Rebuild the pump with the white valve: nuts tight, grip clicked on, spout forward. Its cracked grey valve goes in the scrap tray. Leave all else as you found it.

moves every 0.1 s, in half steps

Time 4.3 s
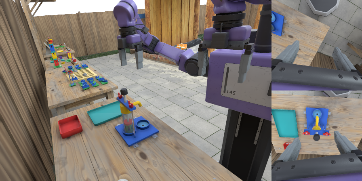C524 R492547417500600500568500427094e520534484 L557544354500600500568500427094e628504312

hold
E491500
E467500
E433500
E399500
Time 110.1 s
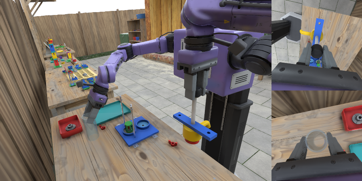C524 R438596395451583472451500587055e482542492 L538554349500600500413500451031e605515301

hold
R521490507499500502500
R544480515
R573464528498500504500e505484544
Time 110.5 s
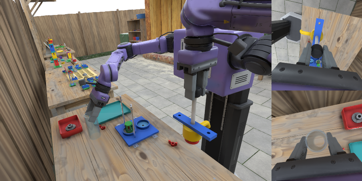C524 R441594396450582472451500587055e482542493 L538554349500600500413500451031e605515301

R596454536498500505500e507484549
R611446540498500505500e508476552
R617444543498500505500e509472550
R617444543498500505500e508470545
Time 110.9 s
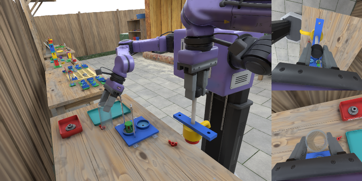C524 R458586402448580470450500587055e483538501 L538554349500600500413500451031e605515301

R617448543498500505500e510470537
R615462542498500505500e508476527
R610484542498500505500e506488520
R584524533
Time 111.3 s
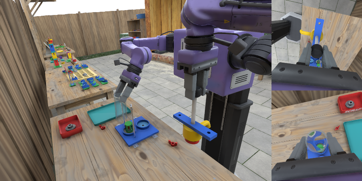C524 R476581408445578469450500587055e485534507 L538554349500600500413500451031e605515301

R556562522
R528590510
R514596504e501548494
R504582502e502546495
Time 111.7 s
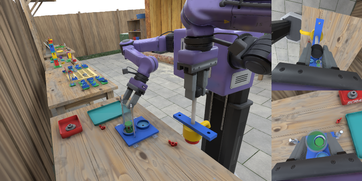C524 R481594410445577469451500587055e485539507 L538554349500600500413500451031e605515301

R502562501
R502536501
hold
hold
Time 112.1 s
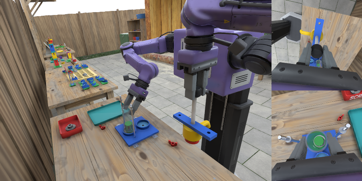C524 R481600410445577469450500587055e485544506 L538554349500600500413500451031e605515301

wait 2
R500500500
R499504502
R499508502
R503510503
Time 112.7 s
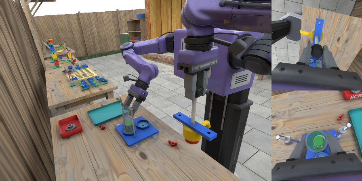C524 R481601410445577469450500587055e485544506 L538554349500600500413500451031e605515301

R507506503
R505504502501500498500
R498502499502500495500
R493504497506500492500
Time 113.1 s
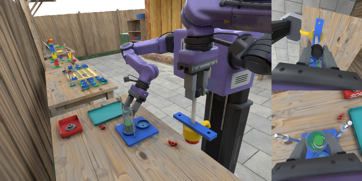C524 R481602411446578469450500587055e485544506 L538554349500600500413500451031e605515301

R491504496507500490500
R492504494507500490500
R492504494504500491500
hold
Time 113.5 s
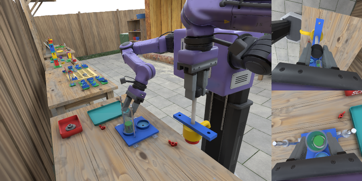C524 R480603410451582472450500587055e485543505 L538554349500600500413500451031e605515301

hold
hold
hold
hold
R500500500500500500511
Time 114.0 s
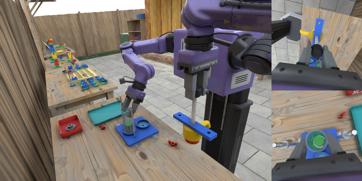C524 R480603409451583472450500587056e484543505 L538554349500600500413500451031e605515301

hold
hold
R499480502
R499452502e500482504 L499498502
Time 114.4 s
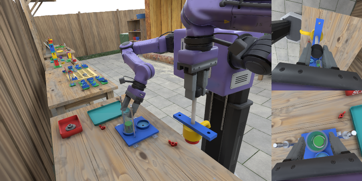C524 R480602410451583472450500587066e484543505 L538554349500600500413500451031e605515301

R493418497e498462504 L487498520
R484396491500502500500e496452498 L472496544
R461400479498512490500e496450485 L451494577
R438418466496524479500e492456468 L433492602
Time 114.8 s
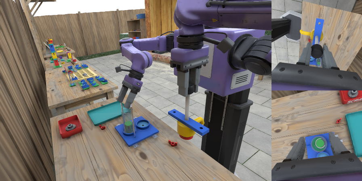C524 R476587408452583473453501588066e484536505 L534554356500600500413500451031e599511302

R413452455493538466500e489476451 L422492621
R397480450494546460464e488486438 L416492629
R397516465494550458500e489504441 L415492633
R406548491496554459500e492520459 L417492634
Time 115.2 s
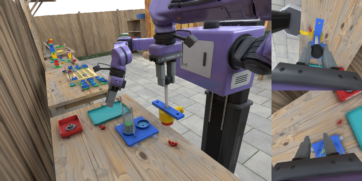C524 R461584401465592481477511597030e482533496 L520552376501600499413500451031e578500311

R423576525498554460500 L417490634
R439600554499554462500 L417490634
R451610572503554464500 L417490634
R455614581506554468500e506544522 L415490633
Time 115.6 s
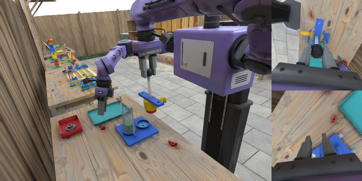C524 R451599408481598489509513599030e482538495 L507551397501600500413500451031e558495326

R459616582507554468500 L411492627
R462614581509552469500 L405492615
R466600572510546474500 L391494572
R471580560509538480500 L382496520
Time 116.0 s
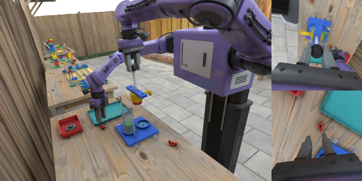C524 R445616421496600497538504592030e483544496 L492550413501600500413501451031e545495346

R481552538507526488500 L400512484
R492528518 L434530475
R498510505 L467534481
L488524493
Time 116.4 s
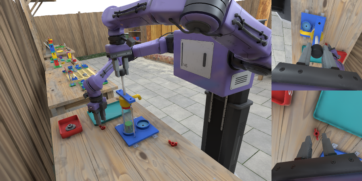C524 R443621424500600500546500589030e483546496 L481554410500600500413500451031e540499351

R501498503500500500500
hold
hold
hold
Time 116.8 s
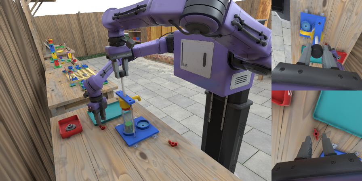C524 R443621424500600500546500589030e483546496 L481555410500600500413500451031e540499350

R500500500
R500500500 L502502501
L502508501
L500512500
L501512498
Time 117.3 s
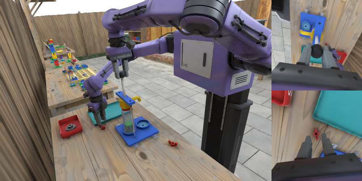C524 R443621424500600500546500589030e483546496 L481556410500600500413500451031e540500350

L501512498
L502512501
L502512501
L500512500
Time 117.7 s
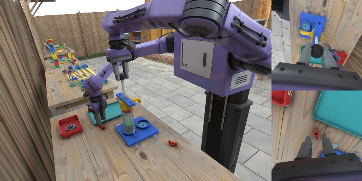C524 R443621424500600500546500589030e483546496 L481558410500600500413500451031e539501350

L500512500
L500512500
L500512500
L500510500
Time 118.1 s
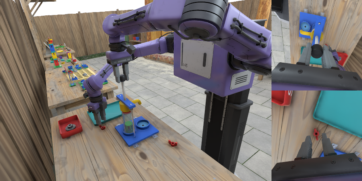C524 R443621424500600500546500589030e483546496 L481560410500600500413500451031e539502349

hold
hold
hold
hold
R499516497500498500500e503516497 L502508501
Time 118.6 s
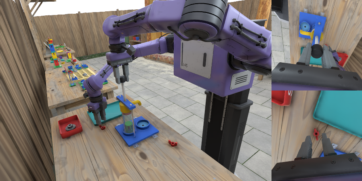C524 R443621424500600500546500589030e483546496 L481561410500600500413500451031e539502349

R499532497 L502518501
R499546497 L502532501
R499550497500498500500 L500544500
R500544500 L503556499
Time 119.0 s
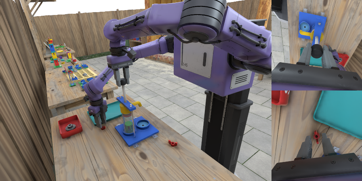C524 R443627424500600500545500589030e483550494 L481565410500600500413500451031e538504349

R500534500 L503564499
R500522500 L503558499
L500546500
L500526500
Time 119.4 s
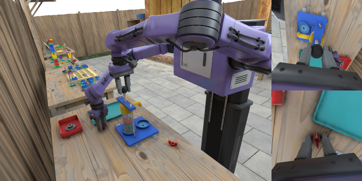C524 R443632424500600500544500590030e484552493 L481575410500600500413500451031e536508348

hold
hold
hold
L500500500
hold
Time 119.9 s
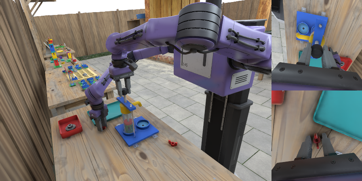C524 R443632424500600500544500590030e484552493 L481576410500600500413500451031e536509348

R500498500500500500470 L500500500500502500515
hold
hold
R500500500
L500486500
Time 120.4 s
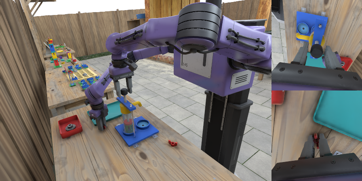C524 R443632424500600500544500590018e484552493 L481576410500600500412500452046e536509348

L500464500
L503446499500506500500
L509440495500518500500
L514448493500540500500
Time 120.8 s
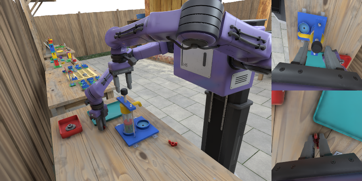C524 R443632424500600500544500590018e484552493 L481570410500600500411500454046e537506348

L517466490500566500500
L520482489500586500500
L525492489500596500500
L525496487500600500500
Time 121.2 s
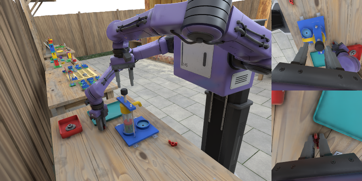C524 R443632424500600500544500590018e484552493 L484565408500600500400500493046e540503345

L528498486500602500500
L526500485498604499500
L526500485498604499500
L526500485500604500500
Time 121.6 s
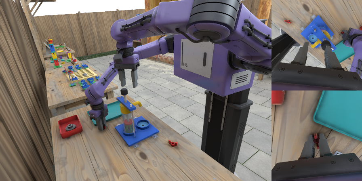C524 R443632424500600500544500590018e484552493 L488565406500600500412500547046e542502342

L526500485500602500500
L528500486500602500484
L526502485500602500500
R502486501 L525504487500602500500
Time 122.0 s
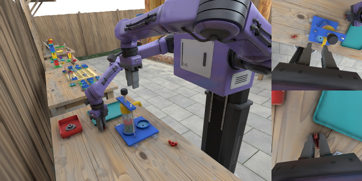C524 R443632424500600500544500590018e484552493 L493565404500600500451500587030e544502338

R504464500 L524504486500602500500
R512432499e497472521 L525506487500604500500
R522406499e498460530 L525506487500604500500
R537384496e498448534 L525508487500602500500
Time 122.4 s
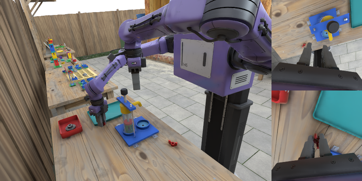C524 R444624424499600500544500590018e483548495 L496566402500600500505500600030e546501335

R545372496e500444535 L525512487500598500500
R553366495 L535530480500580500500
R554364496 L552558471500552500500
R556364496 L566588464
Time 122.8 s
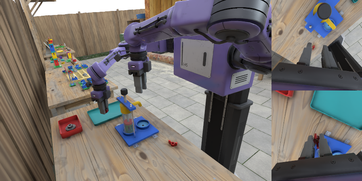C524 R451603423499600500544501590018e483538501 L502570399500600500550500587030e549502330

R559366495e505434518 L572608462
R559384495501504498500 L571618464
R556412496501510498500 L570622465
R550442496501522498500 L567624466
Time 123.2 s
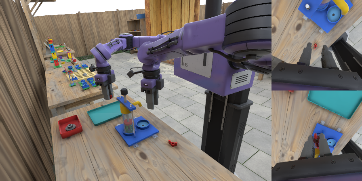C524 R460584423499600500546501589018e484529503 L513588393500600500553500585030e552510322

R541466496501534498500 L567624466
R534480498501544498500 L566622464
R529488498500548500500 L566622464
R529490498500548500500e504486506 L562610468
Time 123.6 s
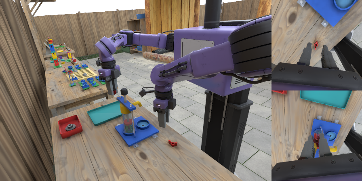C524 R466580422500600500563500577018e485523504 L523608387500600500553500585030e553518317

R531494499500548500500e504484502 L553594475
R532494497500548500500e504486502 L539566482
R532496497500546500500 L522538490
R528498497501538498500
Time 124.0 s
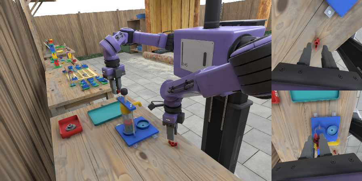C524 R471579422499600500581500558018e486521504 L530621384500600500553500585030e554524315

hold
hold
R502502501498504499500
hold
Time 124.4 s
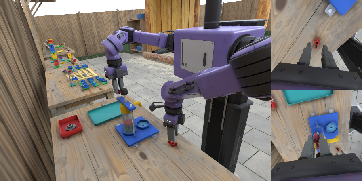C524 R474579421500600500587500550018e486520504 L530621384500600500553500585030e554525315

R500500500
hold
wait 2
R499502502
R501506503
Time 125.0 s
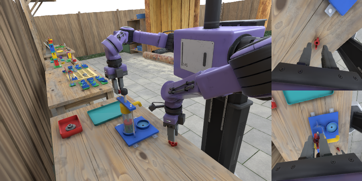C524 R473579421500600500587500549018e486520505 L530621384500600500553500585030e554525315

R502508505
R502510505
R502510505
R502512505
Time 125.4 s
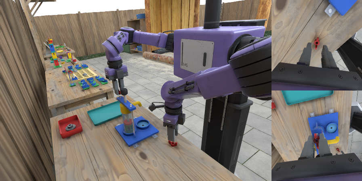C524 R474580422500600500587500549018e486520505 L530621384500600500553500585030e554525315

R500512504
R501514503
R502514501
R502514501
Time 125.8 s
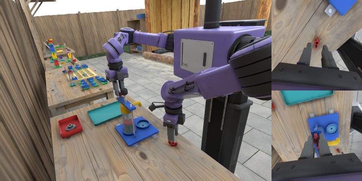C524 R474582423500600500587500549018e486521506 L530621384500600500553500585030e554525315

R500514500
R500516500
R500514500
hold
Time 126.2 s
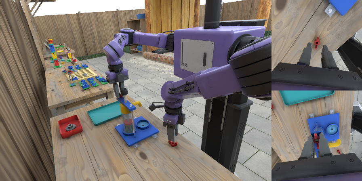C524 R474585423500600500587500549018e486522506 L530621384500600500553500585030e554525315

hold
hold
R500502500500528500500
R500502500500556500500e501490494
R500502500500590500500
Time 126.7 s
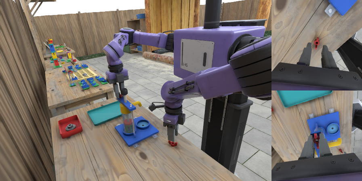C524 R474585423500600500592500539018e486521505 L530621384500600500553500585030e554525315

R500502500500612500500e504476495
R500502500500624500500
R500502500500628500500e507468494
R500502500500630500500
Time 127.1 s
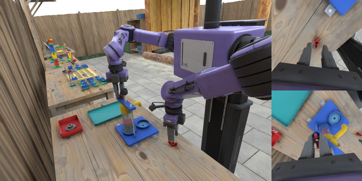C524 R474585423500600500597500478018e487517505 L530621384500600500553500585030e554525315

R500502500500628500500e509466491
R500502500500618500500
R500502500500602500500
R498502499500570500500
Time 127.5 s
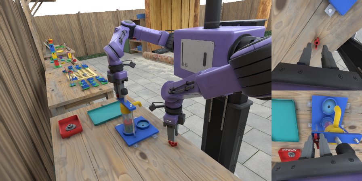C524 R474585423500600500563500423018e488511503 L530621384500600500553500585030e554525315

hold
hold
R497502501500504500500
hold
